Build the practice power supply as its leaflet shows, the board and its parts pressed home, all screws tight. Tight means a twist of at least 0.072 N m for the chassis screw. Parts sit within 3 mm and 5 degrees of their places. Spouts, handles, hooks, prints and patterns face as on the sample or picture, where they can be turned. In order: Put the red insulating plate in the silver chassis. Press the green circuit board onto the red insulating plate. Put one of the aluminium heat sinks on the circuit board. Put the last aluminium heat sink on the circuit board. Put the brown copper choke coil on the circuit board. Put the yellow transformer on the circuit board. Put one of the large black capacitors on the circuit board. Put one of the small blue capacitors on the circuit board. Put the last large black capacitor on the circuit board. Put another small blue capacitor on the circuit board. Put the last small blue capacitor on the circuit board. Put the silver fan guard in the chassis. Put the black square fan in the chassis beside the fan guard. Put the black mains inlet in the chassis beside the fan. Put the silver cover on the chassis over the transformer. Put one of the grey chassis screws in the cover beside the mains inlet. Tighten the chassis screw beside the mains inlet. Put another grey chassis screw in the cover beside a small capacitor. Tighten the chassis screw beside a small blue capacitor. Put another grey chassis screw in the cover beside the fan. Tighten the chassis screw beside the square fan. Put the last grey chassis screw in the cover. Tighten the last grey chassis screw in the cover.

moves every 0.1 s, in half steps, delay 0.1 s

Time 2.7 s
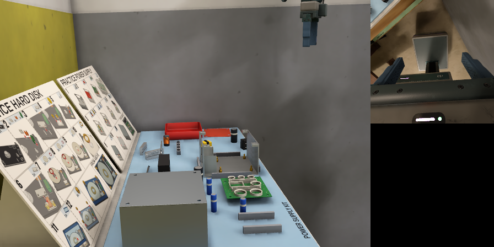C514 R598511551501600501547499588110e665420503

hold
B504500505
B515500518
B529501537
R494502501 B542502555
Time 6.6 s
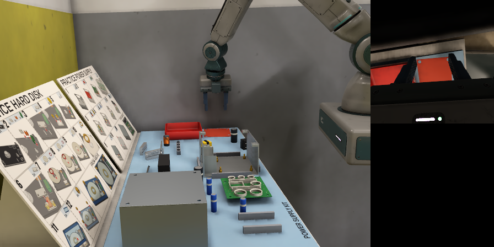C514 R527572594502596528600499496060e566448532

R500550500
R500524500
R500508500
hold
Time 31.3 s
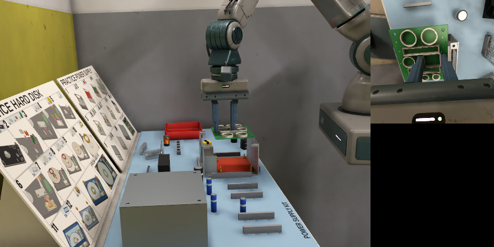C514 R521559479499600500400499497031e570441520

R492552557
R496556525
R498542509
R500522500
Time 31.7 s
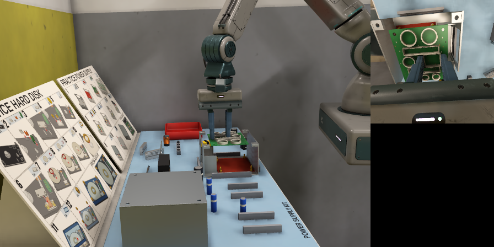C514 R520568490500600500400500497031e568444526

hold
hold
hold
R510502500
R517506500
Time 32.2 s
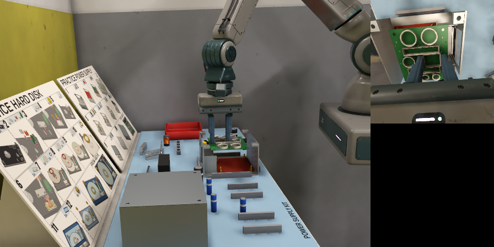C514 R520570490499600500400499497031e566445526

R520508500
R516510502
R510514500
R504522501498500499500
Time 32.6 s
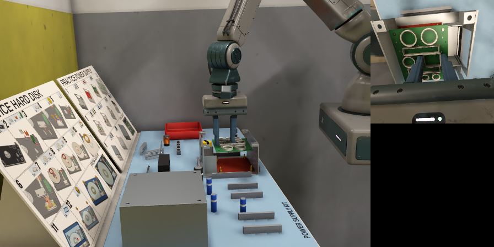C514 R523572490499600500400499497031e567444525

R500532500
R500536500
R500530500
R501520498
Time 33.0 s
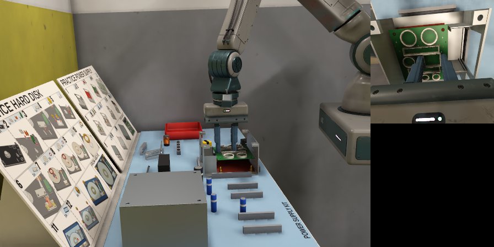C514 R524578490500600499400500497031e563448524

R500510500
hold
hold
R502502501502500501500
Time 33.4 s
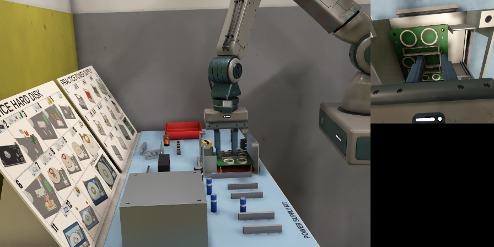C514 R524580489500600499400500497031e561449523

R500504503
R500508500
R500510500
R500516500
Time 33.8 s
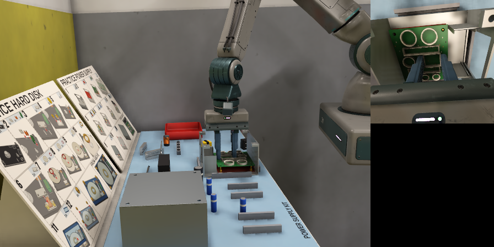C514 R524582490499600500400499497031e561449522

R500520500
R500524500
R500528500
hold
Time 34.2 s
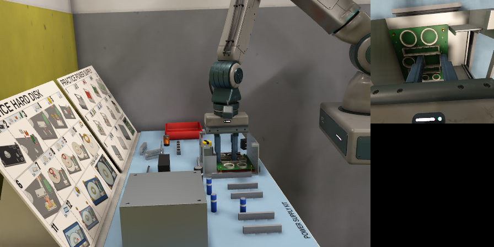C514 R524584490499600500400499497031e559451522

hold
R500514500
R500502500
R500500500
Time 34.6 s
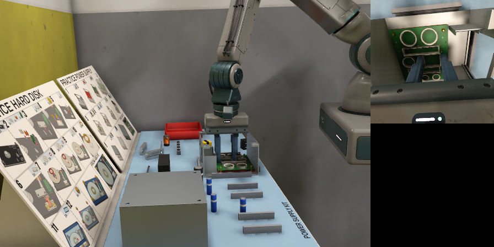C514 R524584490499600500400499497031e559451522

hold
hold
R500500500500500500510
R500500500500500500507
hold
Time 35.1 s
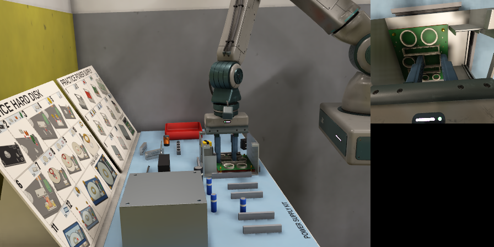C514 R524584490499600500400499497032e559451522

hold
R500490500
R500472500e516486515
R500444500
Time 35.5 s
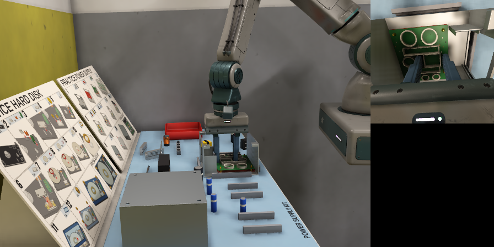C514 R524583490499600500400499497038e560450522

R500418500499502502500
R481412508500516500500
R447426523500538500500
R413454535498554499497
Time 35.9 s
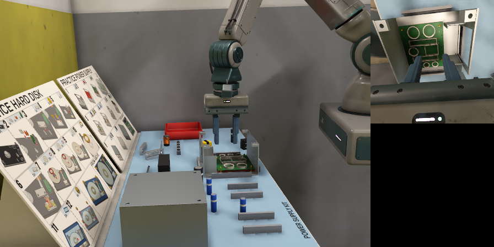C514 R524571490498600500400498498038e569443526

R395482546498560499500
R388502548500558500500
R385512549502554501500
R387518547502552501500
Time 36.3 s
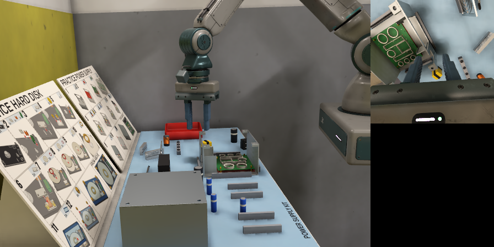C514 R503563499500600500409500541038e564447528

R388526548500556500500
R402536544500554500491
R422548534502546501500
R450550520502532501500
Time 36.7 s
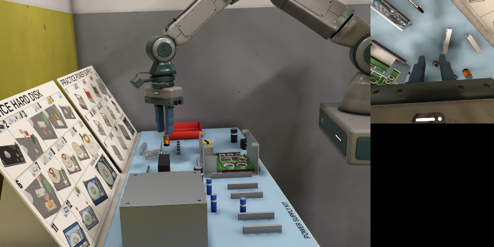C514 R480568510500600500431500573026e552462528

R476546509500518503500e478540503
R493530502
R500514503
R501502498500500500497
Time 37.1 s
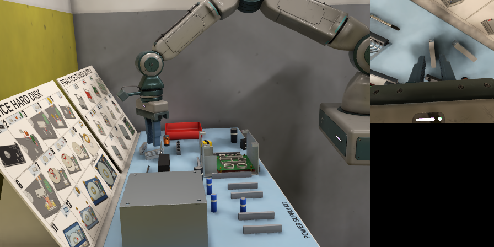C514 R474577512500600500444499583026e547471528

R501500498500500500497
hold
hold
hold
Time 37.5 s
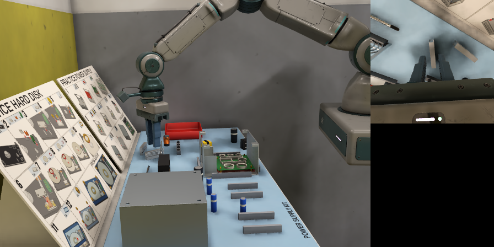C514 R474577512499600500444499583023e547471528

R500516500
R500532500
R499538502
R499530502
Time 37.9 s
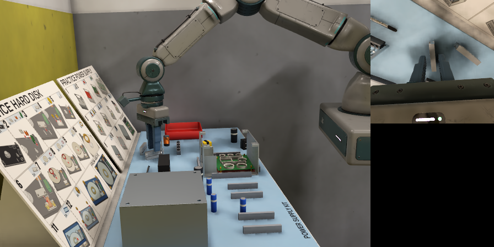C514 R474581512500600500444499583023e546472527

R502516501
hold
R500500500
R500500500500500500477
hold
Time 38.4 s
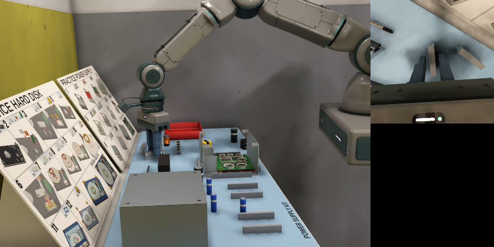C514 R474584512499600500444499583023e544475527

hold
hold
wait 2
R500478500
R503454500500502500500
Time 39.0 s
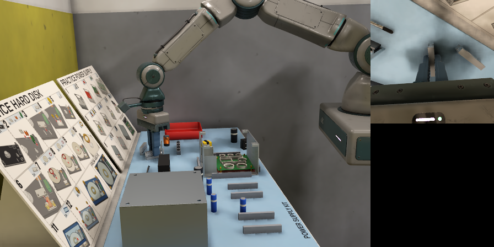C514 R474584512500600500444499583009e544475527

R515426496500508500500
R534412491501516498500
R566416479500526500500
R596434470498532499500
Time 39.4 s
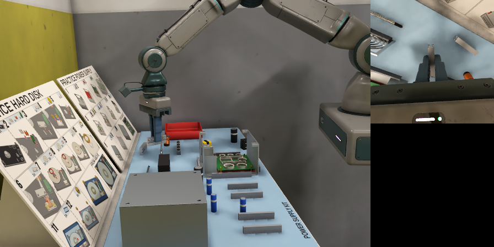C514 R477571512499600501448499586009e550465527

R615456467498532499500
R622474465500530497500
R626490463501530498500
R626500463501530498500
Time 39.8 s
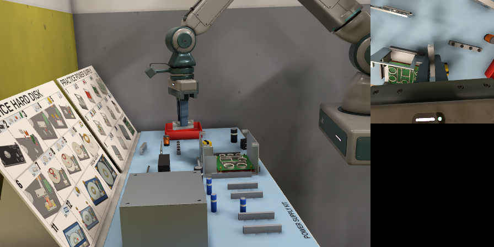C514 R499561504499600500468500595009e565446522

R623518463498532499500
R611538466498530499500
R574562478500524500500e493502477
R536576489500516500500
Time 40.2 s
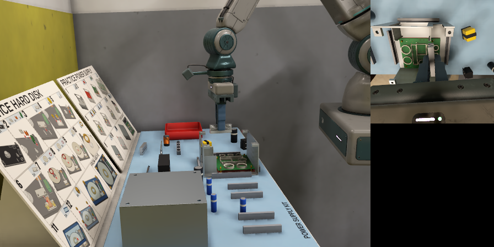C514 R524564497499600500490500600009e576436514

R511568498
R503546500
R500522500
hold
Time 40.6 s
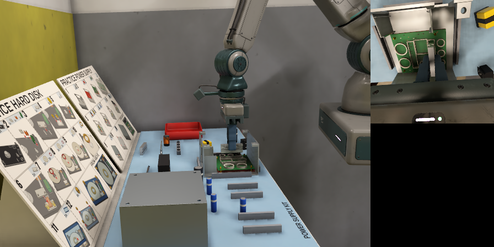C514 R528577495500600500497500600009e568441511

hold
hold
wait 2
R500502500
R500504500501498498500
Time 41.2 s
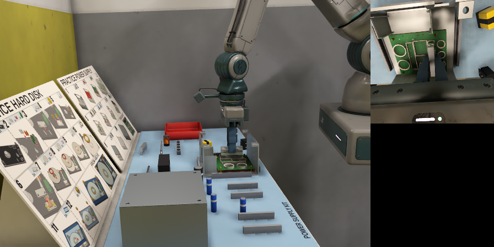C514 R528578495499600500497500600009e567442511

R500508500
R500512500
R500516500
R500518500
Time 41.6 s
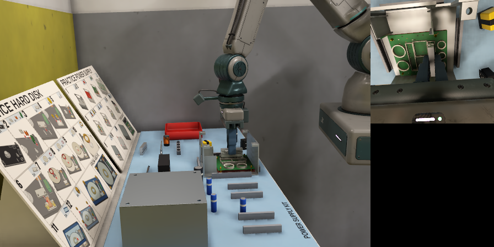C514 R528580495500600501496499600009e566443511

R500518500
R500522500
R500524500
R500522500
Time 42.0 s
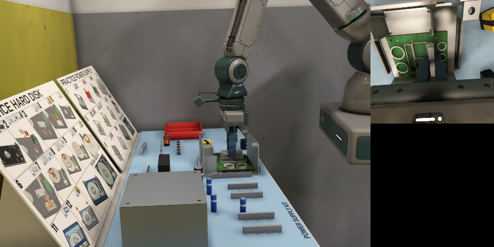C514 R528581495500600501496499600009e565444510

R500512500
R500502500
R502500501
hold
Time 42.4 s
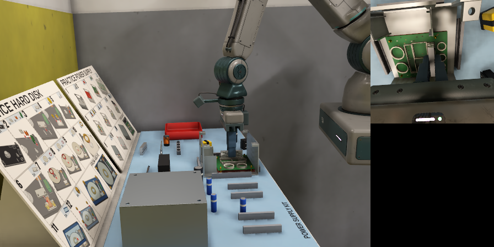C514 R528581495500600500496500600009e565444510

hold
R500500500500500500510
R500500500500500500506
hold
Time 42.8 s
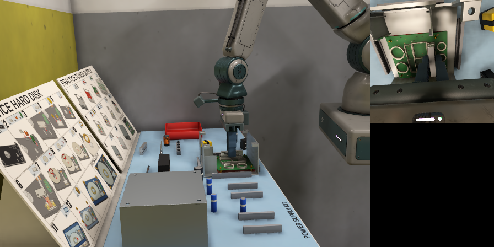C514 R528581495500600500496500600018e565444510

hold
R500488500
R500470500
R496446502500494500500
